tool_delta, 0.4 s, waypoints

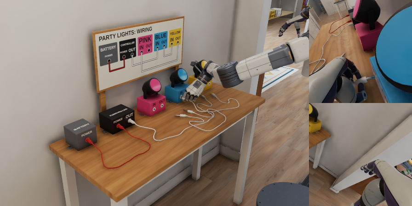R 847 409 1854, 0 100 0, -74 0 67, 96, tips 15 -12 123, 21 106 124, 4 106 125, -13 107 122, -28 104 102. L 183 694 1502, -26 93 25, 63 -3 78, 2, tips 17 -34 106, 19 -58 107, 7 -45 62, -10 -43 56, -22 -42 50. Base. Camera 1519, 0 43 90, 100 -1 0

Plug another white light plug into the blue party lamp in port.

R500500500 L515502506502500496498t501492497i502509495m500500501r500500500l501500500 B500500500
